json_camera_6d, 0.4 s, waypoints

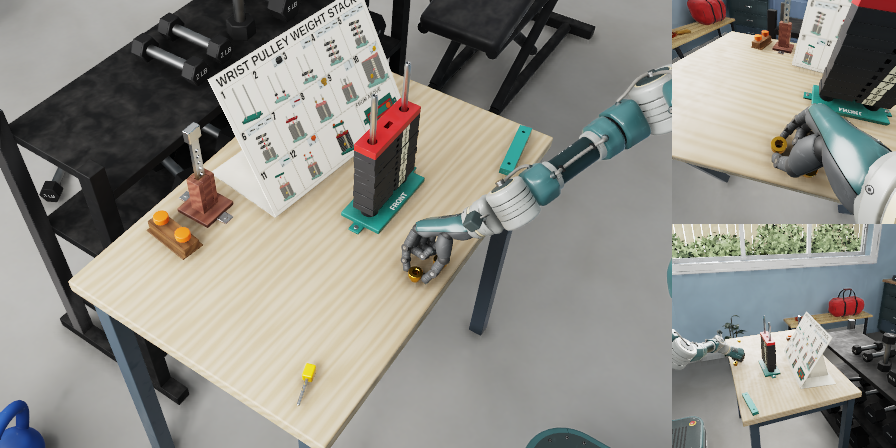R 150 86 1382, -31 86 40, -77 -48 43, 14, tips 15 27 124, 16 68 125, 6 43 74, -10 40 66, -21 39 60. Base. Camera 1108, 0 -67 -75
{"arm": {"position": [0.150, 0.086, 1.382], "rotation": [-0.561, 0.167, -0.811, -0.766, -0.477, 0.431], "gripper": 0.014, "thumb": [0.015, 0.027, 0.124], "index": [0.016, 0.068, 0.125], "middle": [0.006, 0.043, 0.074], "ring": [-0.010, 0.040, 0.066], "little": [-0.021, 0.039, 0.060]}, "base": [0.000, 0.000, 0.000]}

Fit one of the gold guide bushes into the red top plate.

{"arm": {"position": [0.150, 0.086, 1.382], "rotation": [-0.561, 0.168, -0.810, -0.766, -0.477, 0.431], "gripper": 0.008, "thumb": [0.016, 0.031, 0.123], "index": [0.016, 0.064, 0.125], "middle": [0.006, 0.044, 0.075], "ring": [-0.010, 0.041, 0.066], "little": [-0.021, 0.039, 0.059]}, "base": [0.000, 0.000, 0.000]}
